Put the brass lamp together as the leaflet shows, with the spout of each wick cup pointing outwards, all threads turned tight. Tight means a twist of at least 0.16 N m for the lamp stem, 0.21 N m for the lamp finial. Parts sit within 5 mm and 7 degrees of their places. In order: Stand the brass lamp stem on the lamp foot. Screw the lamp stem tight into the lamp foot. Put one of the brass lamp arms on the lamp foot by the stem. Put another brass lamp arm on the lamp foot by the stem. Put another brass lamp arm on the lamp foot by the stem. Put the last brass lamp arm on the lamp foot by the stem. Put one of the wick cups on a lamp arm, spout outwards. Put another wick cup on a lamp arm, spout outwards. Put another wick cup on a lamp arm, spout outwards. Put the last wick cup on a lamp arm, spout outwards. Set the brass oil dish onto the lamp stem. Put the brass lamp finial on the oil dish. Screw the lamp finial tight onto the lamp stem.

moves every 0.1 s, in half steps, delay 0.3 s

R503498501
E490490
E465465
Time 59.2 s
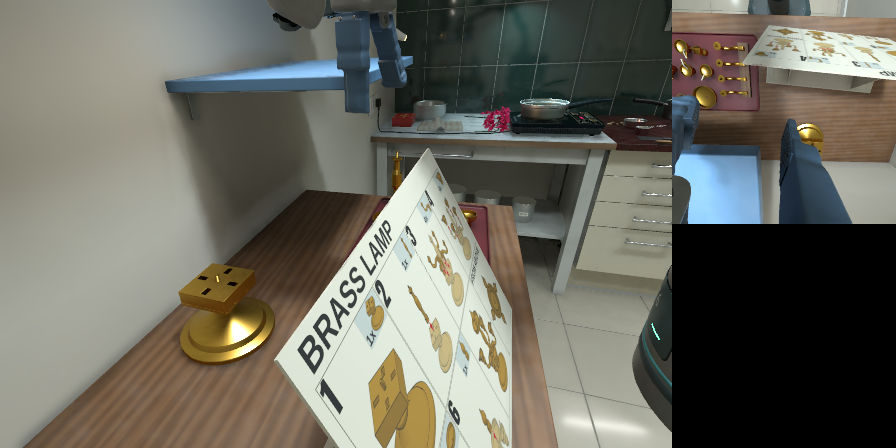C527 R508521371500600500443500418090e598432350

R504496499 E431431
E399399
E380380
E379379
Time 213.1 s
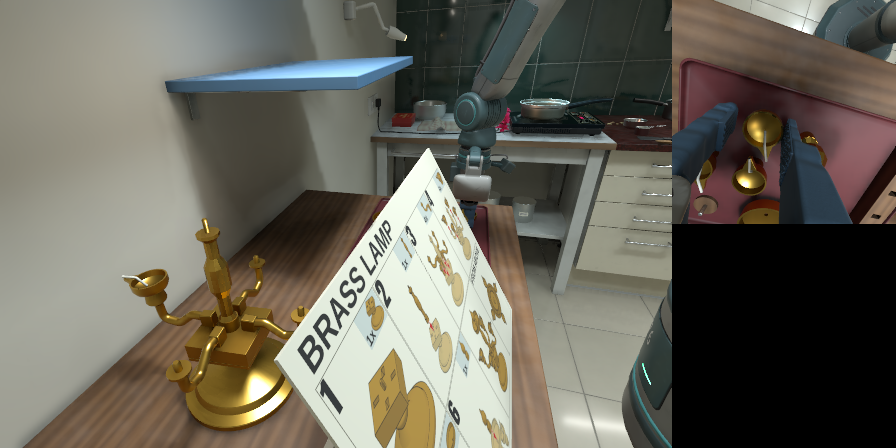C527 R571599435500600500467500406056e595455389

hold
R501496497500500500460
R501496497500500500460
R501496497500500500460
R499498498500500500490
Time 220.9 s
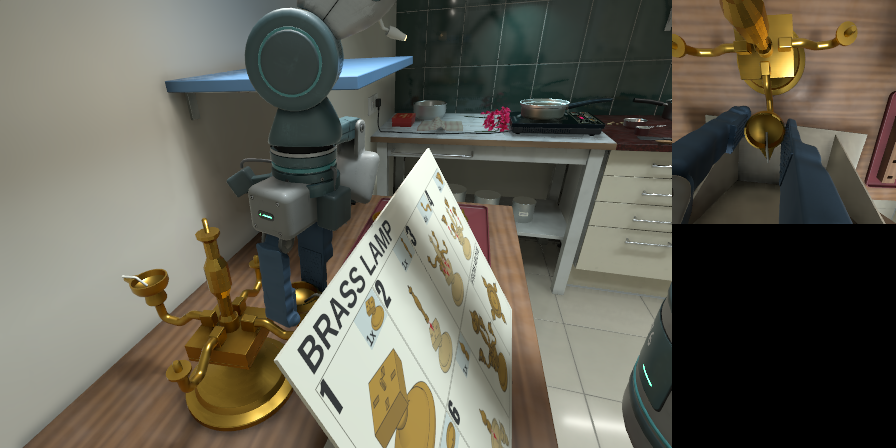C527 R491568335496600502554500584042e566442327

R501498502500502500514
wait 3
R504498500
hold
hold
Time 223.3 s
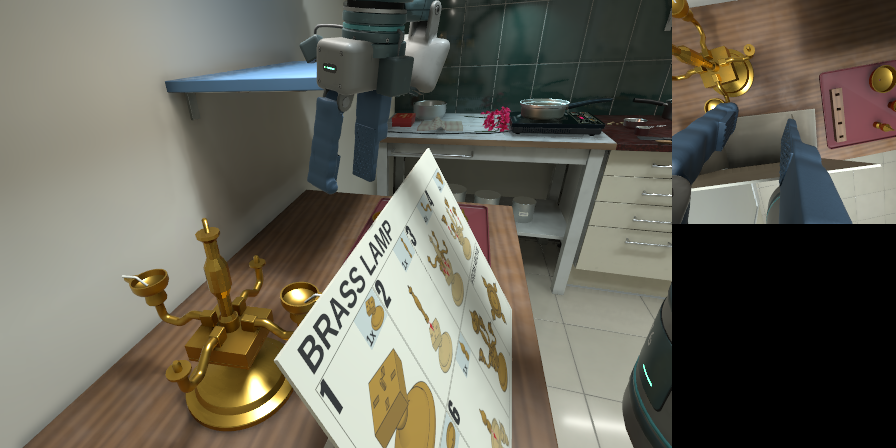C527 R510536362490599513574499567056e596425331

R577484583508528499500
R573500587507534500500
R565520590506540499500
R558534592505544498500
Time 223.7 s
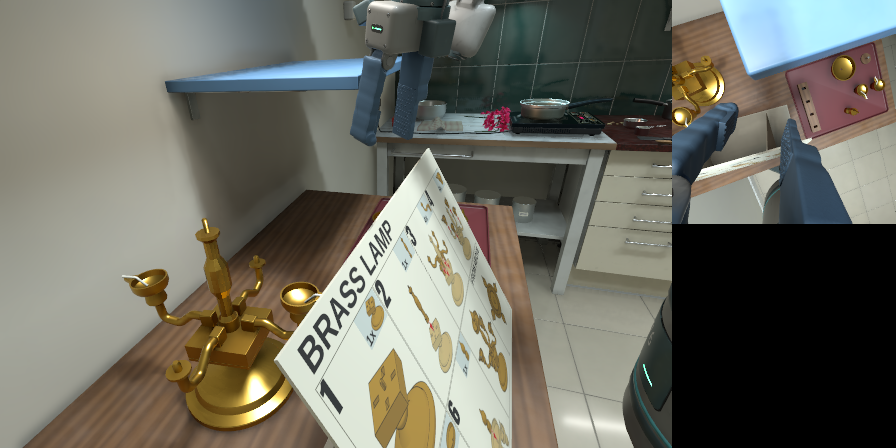C527 R525530379492598519584497554056e607422331

R551550590504546500500
R546558588506546500500
R544564585506546500500
R542566586506546499500
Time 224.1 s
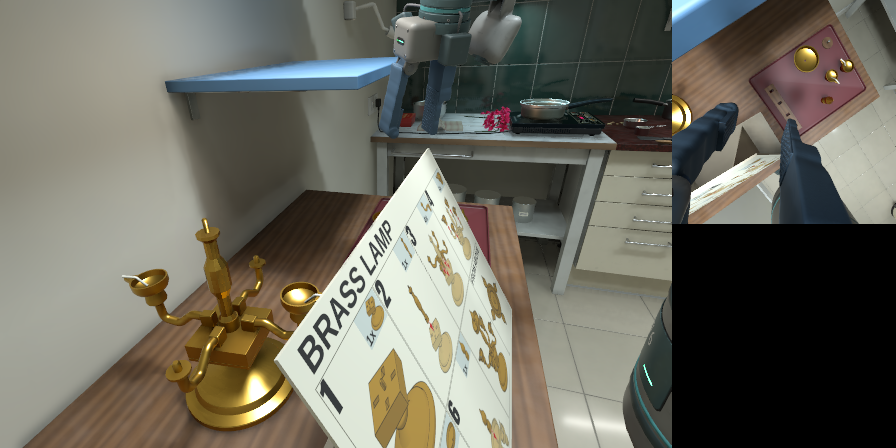C527 R537536397498597523596496526056e605423337

R541568583506546499500
R539570583506546498500
R540570582506544500500
R539570582508544499500
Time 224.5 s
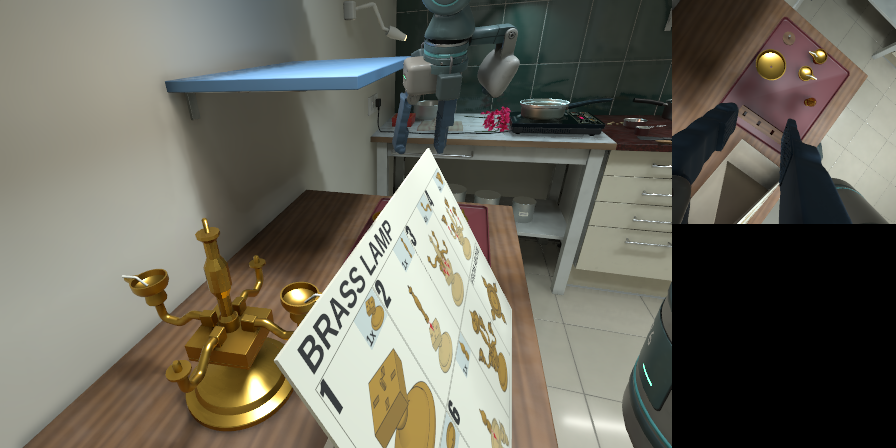C527 R547551417507596525599495490056e598428349

R540570582508544498500
R538572580508544498500
R540572581510542498500
R540570579511542499500
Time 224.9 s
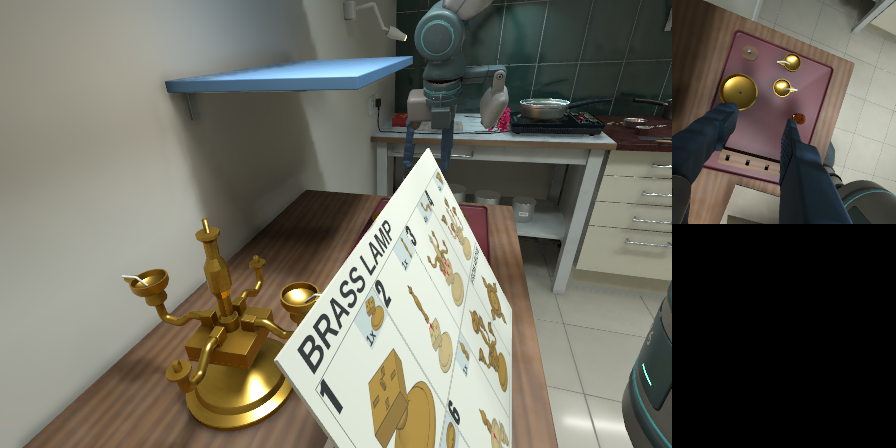C527 R553564432515596525593495463056e591437364

R536564571511540498500
R531558563509534499500
R524546550509526498500
R519534536507520499500
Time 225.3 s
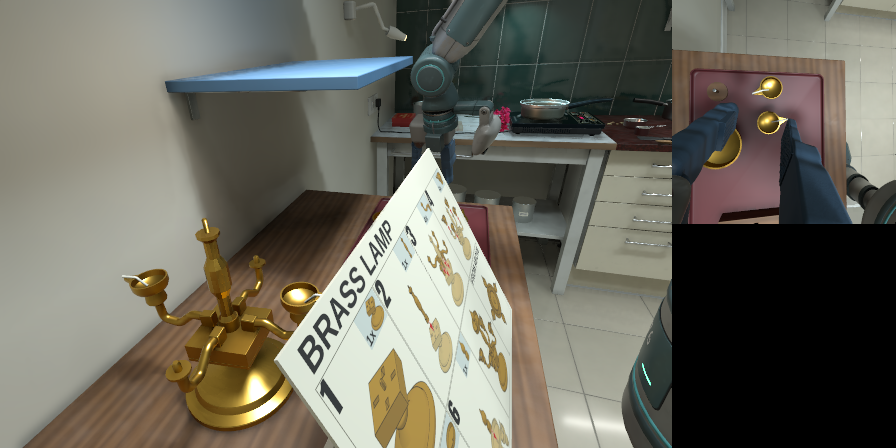C527 R561578448524594525577497437056e587450379

R511518520506512500500
R504508507
R501500501
hold
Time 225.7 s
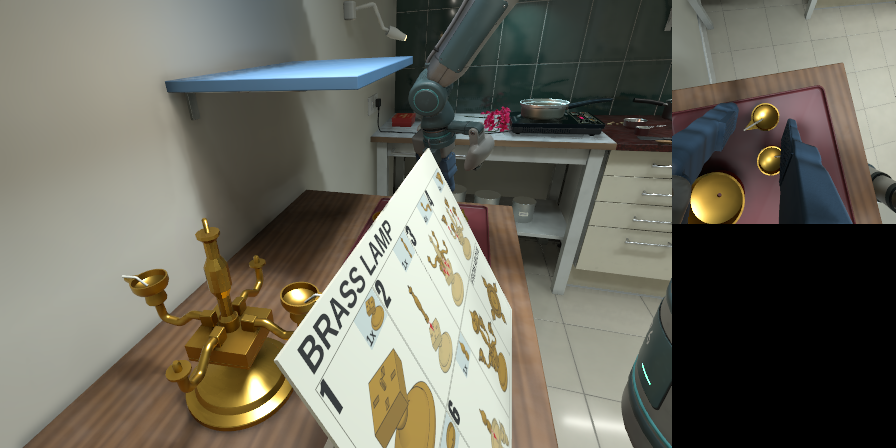C527 R565586457528593524567499426056e585458386

hold
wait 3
R497498495
hold
hold
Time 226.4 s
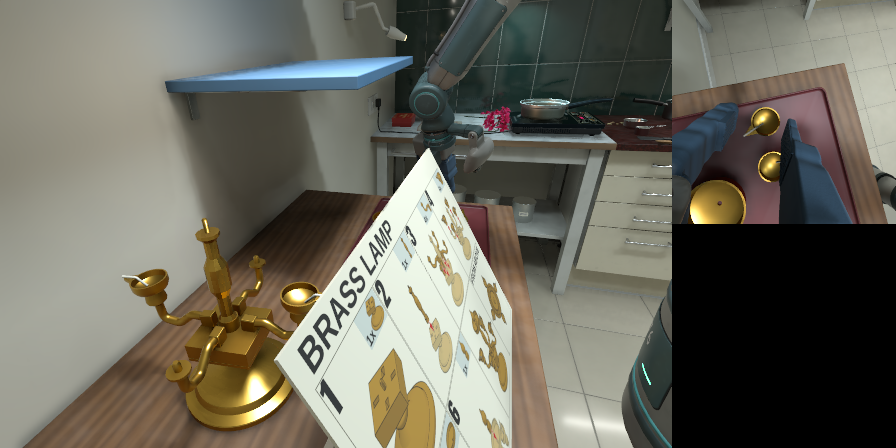C527 R565586457528593525567500426056e585458386

hold
R501504499
R503514500500502500500
R503528503
R504538504
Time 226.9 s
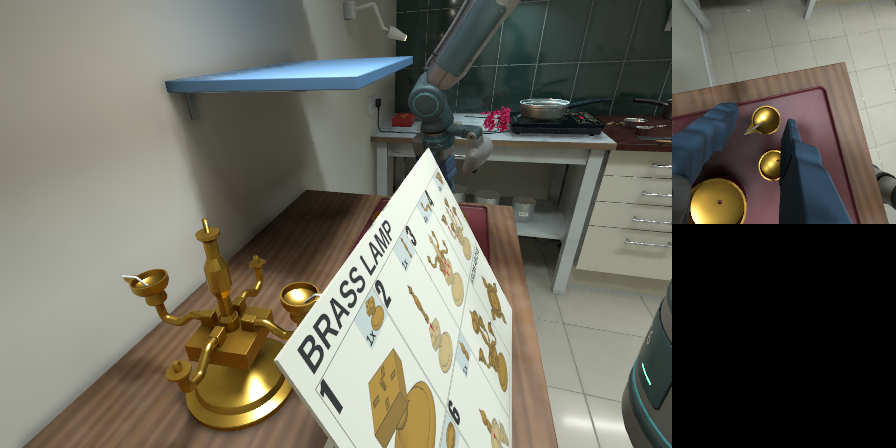C527 R565587457528593525567500426056e585458387

R504540504
R506534502
R503524503
R503518503
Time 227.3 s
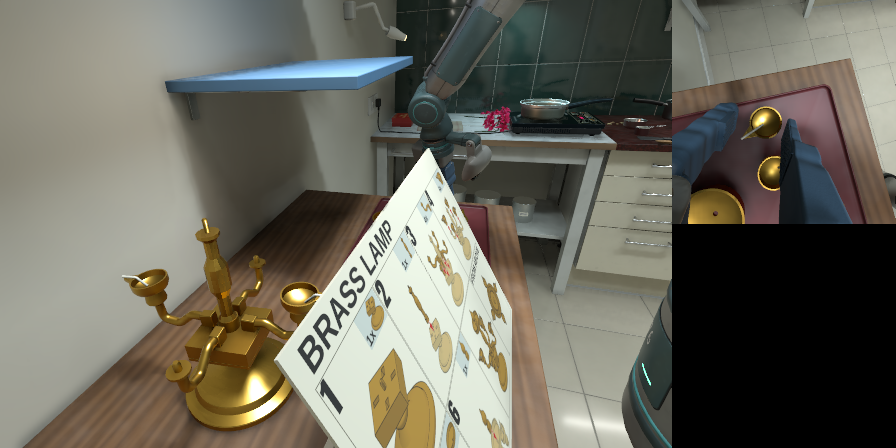C527 R566593458528593525566500425056e583463390

R500508503
R500502500
hold
R500498497
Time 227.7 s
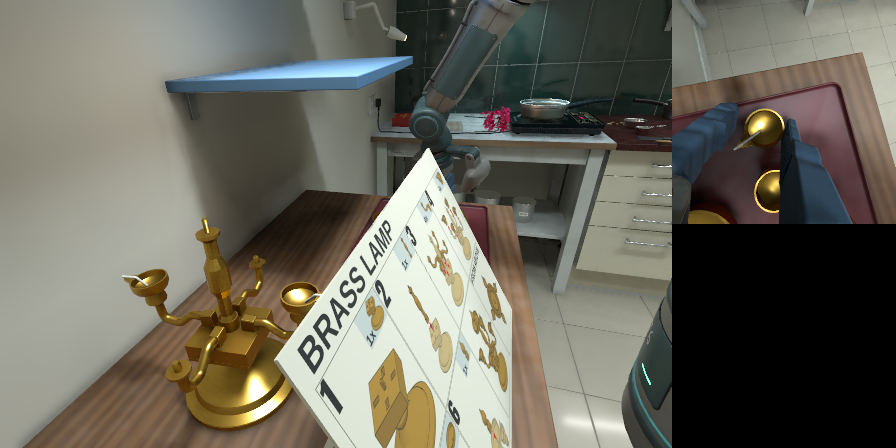C527 R566599459528593525566500425056e583466392

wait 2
R500498497500500500460
R500496497500500500460
R500496497500500500460
R501496496501500499460
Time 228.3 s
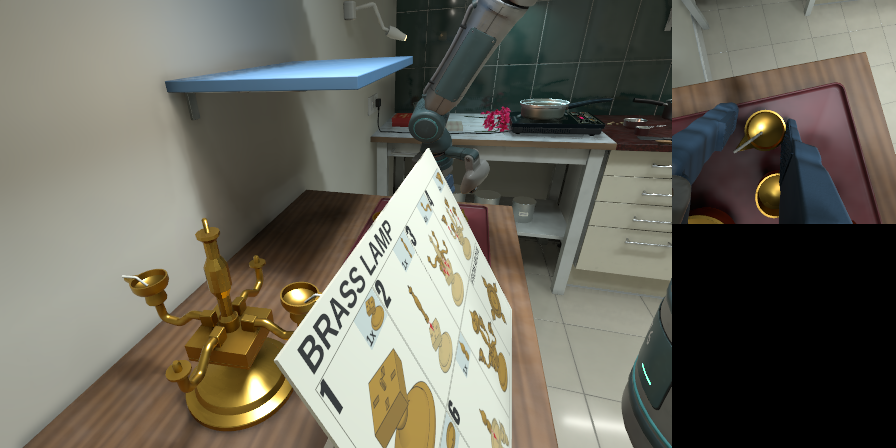C527 R566599459528593525566500425054e583467392

R501498496501500499490
R500498497500500500490
R501498499500500500490
hold
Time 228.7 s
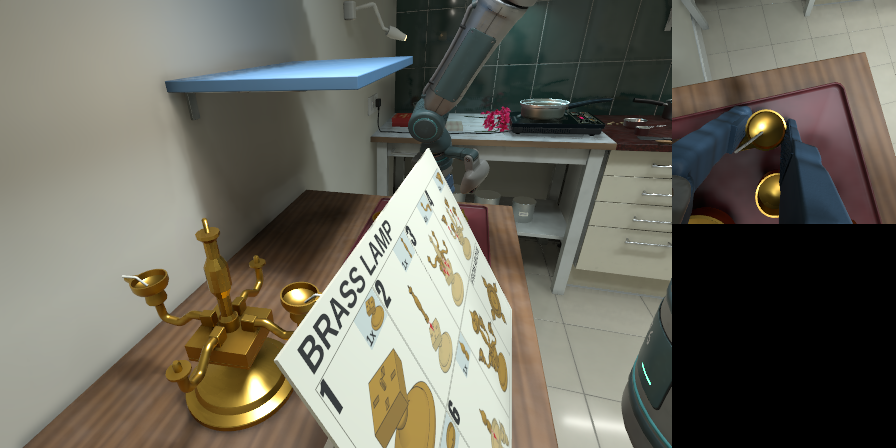C527 R566599459529592525566500425041e582467392

hold
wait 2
R500490497
R500480494
R495458485501496501500
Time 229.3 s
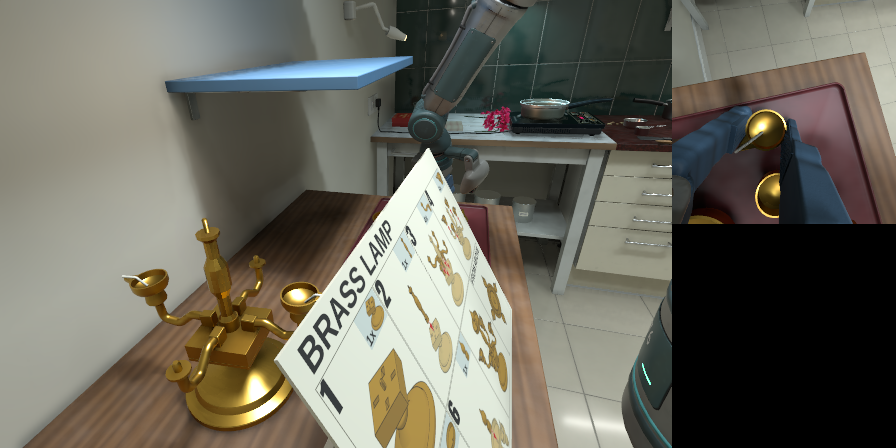C527 R566599459529593525566500425041e582467392

R490440469500492503500
R480426450500488503500
R475424433500484503500
R471420421501482501500
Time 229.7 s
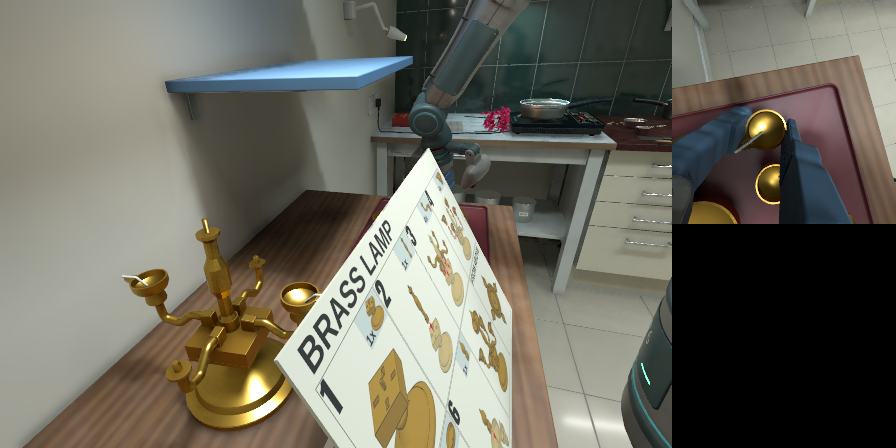C527 R564590455527593526569501428041e584461388

R472420416501480501500
R470420416501480501500
R471422417501480502500
R470422417502480503500
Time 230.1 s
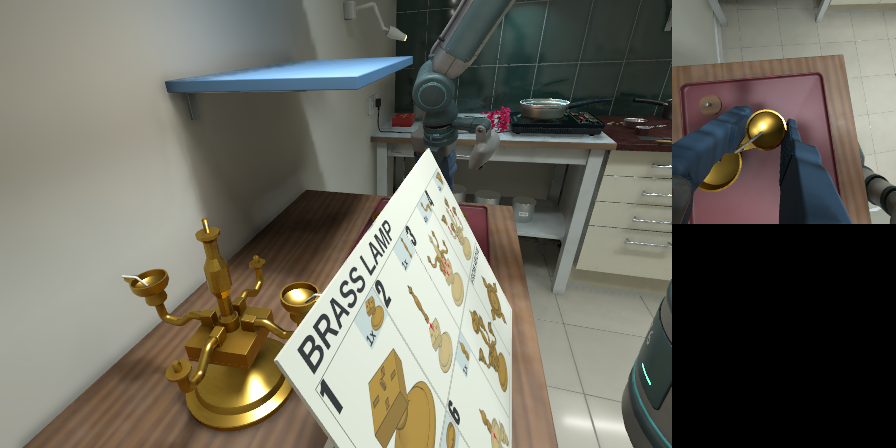C527 R559577442522593530577503436041e586446374

R467422415502480503500
R466422414502478503500
R465422415502478503500
R465424416504478502500
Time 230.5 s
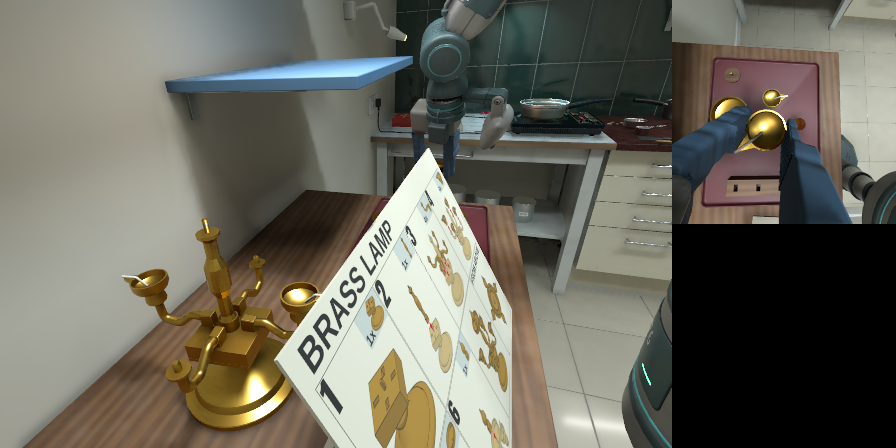C527 R553561425516592535585506448041e592433357

R463424418504480503500
R461428417504478503500
R458428416503478503500
R454434413503476501500
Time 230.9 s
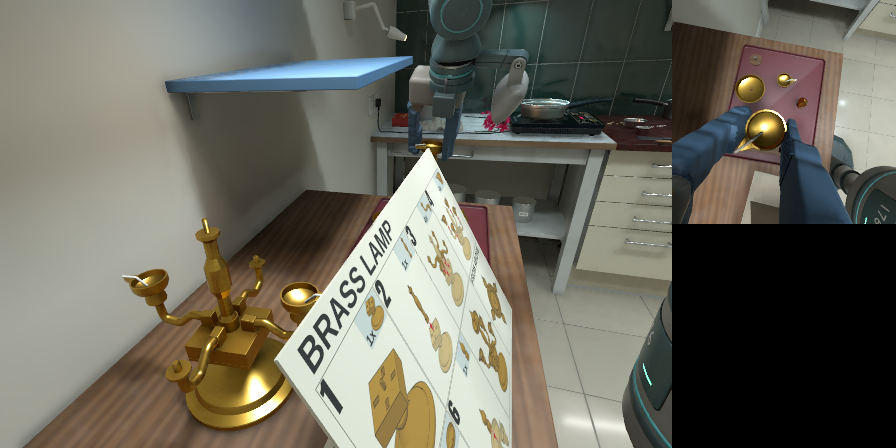C527 R545544406507591541593509464041e600425341

R450440412503476501500
R444452411503474501500
R440462409502472499500
R433480406500472498500
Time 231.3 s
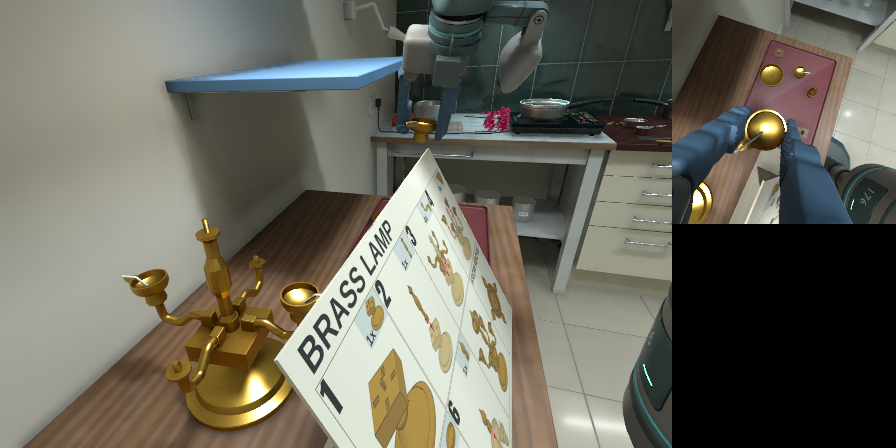C527 R535531389499590544597511481041e608421330

R427494407500472498500
R423508411500472498500
R422516413498474498500
R423524415498474496500
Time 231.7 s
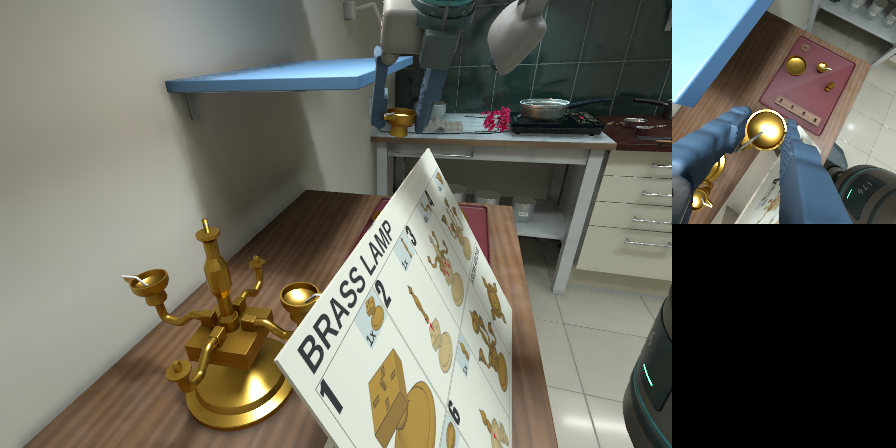C527 R523528372493589544600509498041e607421326

R420528418498476496500
R420532419498476496500
R421534421499478496500
R422536424499480496500
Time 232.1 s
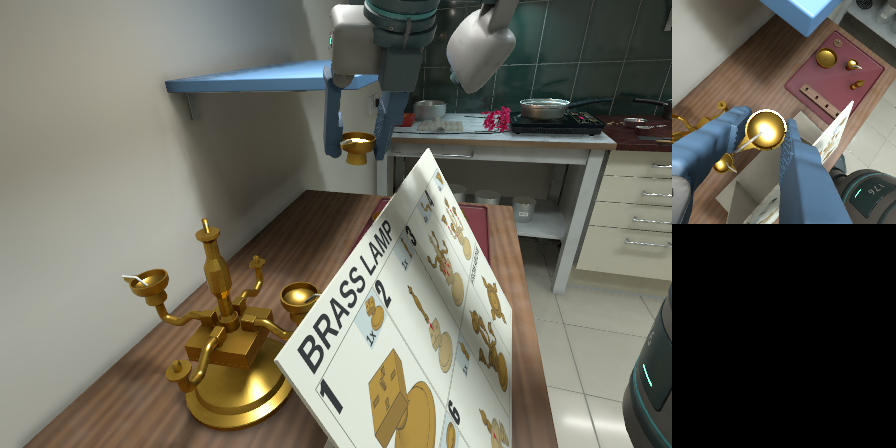C527 R507533355488590542599506516041e596425322

R421538423499480494500
R420540426500482494500
R421544428501484496500
R422546431501484498500
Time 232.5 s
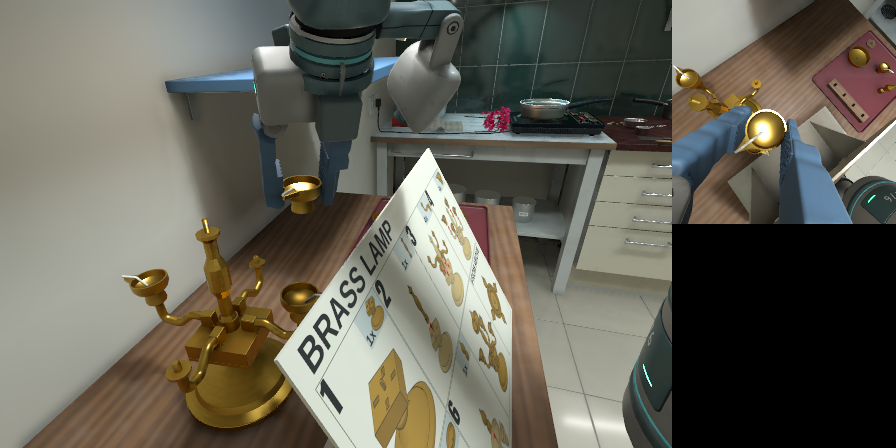C527 R491540339486590540596501530041e580432317

R425548431499486497500
R431548437499490497500
R441548445500494500500
R458540456
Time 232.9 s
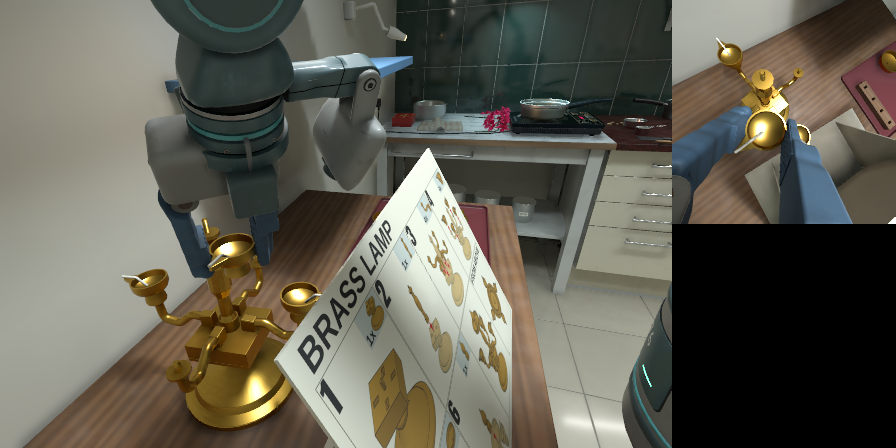C527 R475550325486591539592497539041e565443311

R473528469
R486516482498498504500
R495506491
R501500498
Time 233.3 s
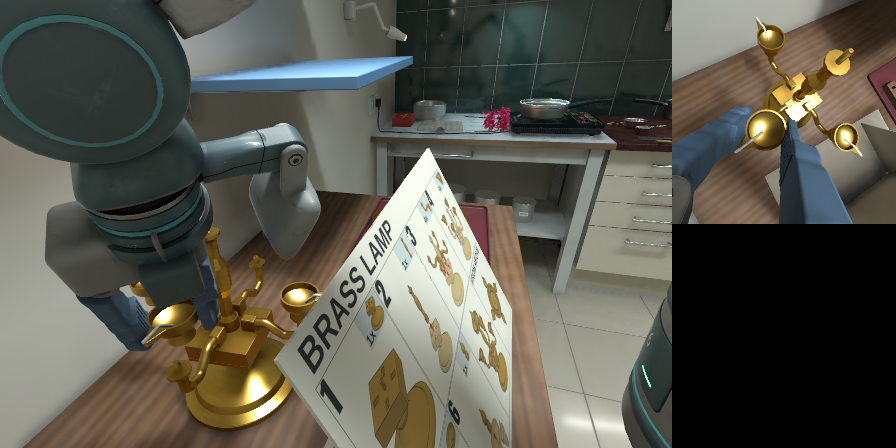C527 R465559315485591540591497542041e556453306

hold
hold
hold
hold
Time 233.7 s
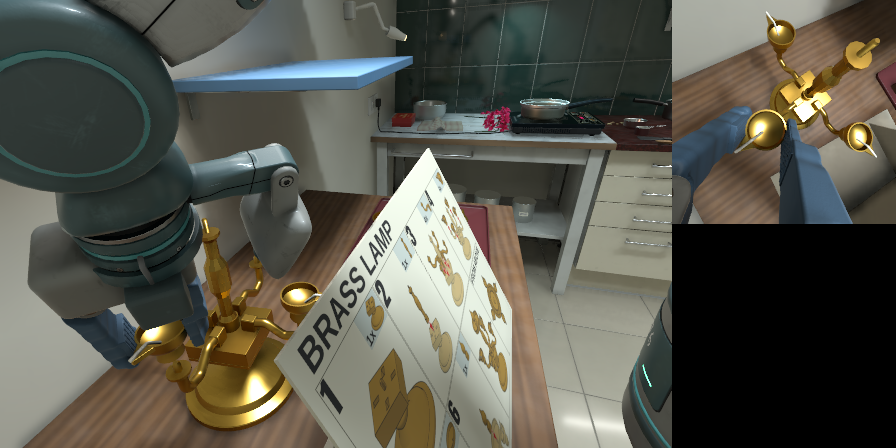C527 R464560314484591539591498542041e555454305

R505498503
R507498503
hold
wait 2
R502496501
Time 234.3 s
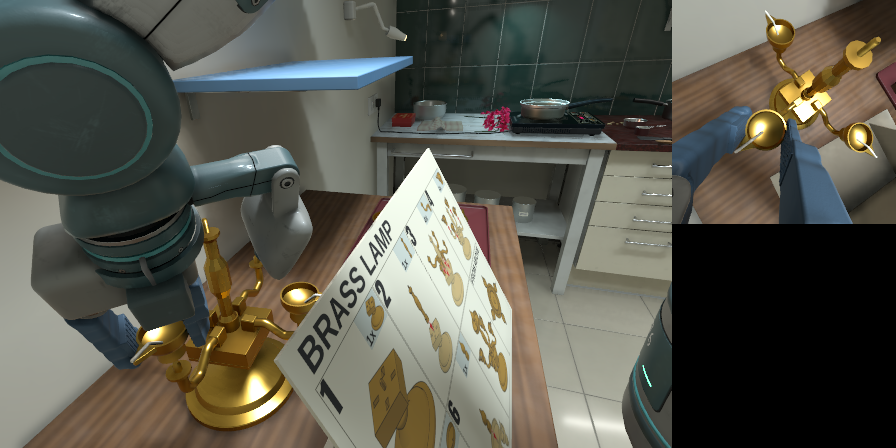C527 R464560315484591539591498542041e555453305

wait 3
R501500503501500498500
R498506504
R496514505501500498500
R498516504
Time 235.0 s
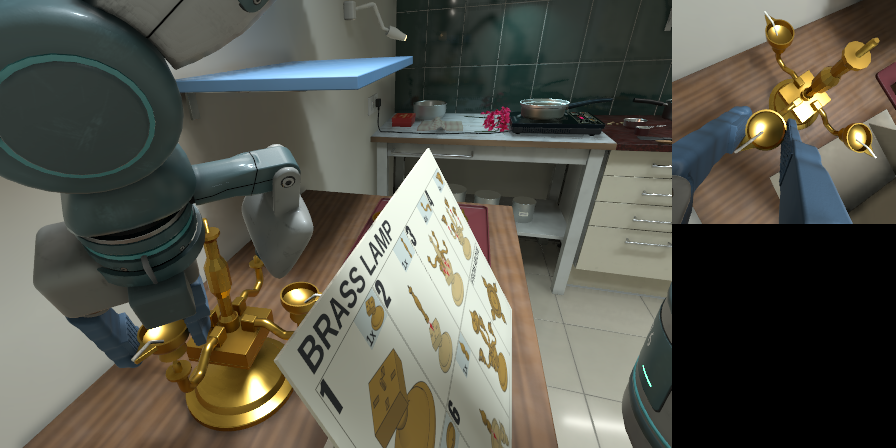C527 R464560315485591539591497542041e555454305

R501514503
R504512502
R504512502
R503512504
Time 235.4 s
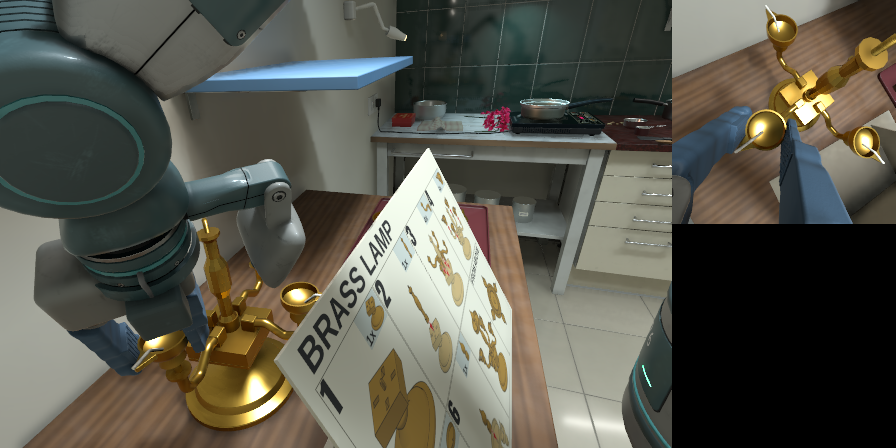C527 R463564315485591539591496542041e553456305

R503510504
R503504504
hold
hold
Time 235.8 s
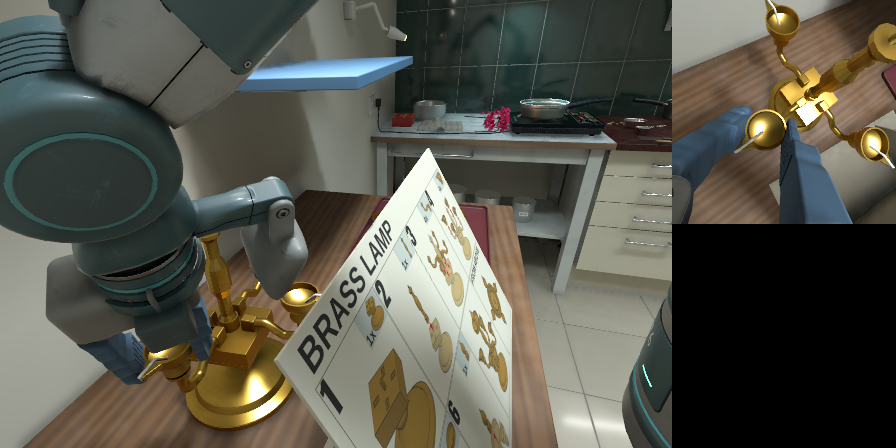C527 R463567316485591539590497543041e552458305

R504498502501500498500
R504498502501500498515
hold
hold
R503496499
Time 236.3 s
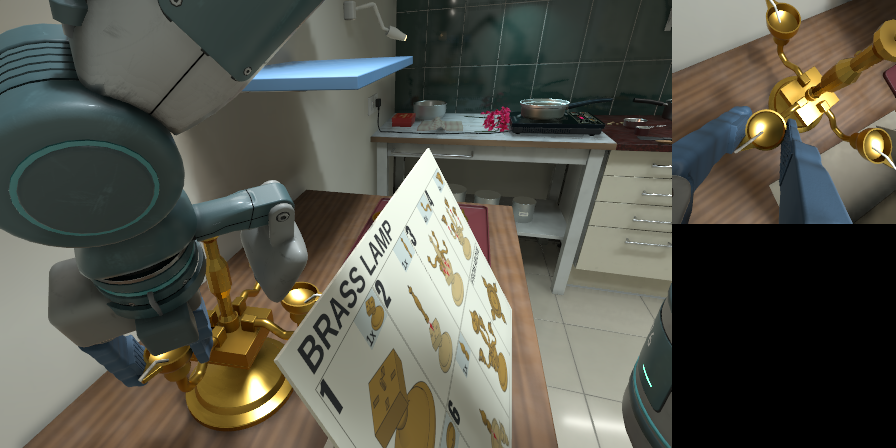C527 R463567316486591539590496543049e552458305

hold
hold
hold
R504496502
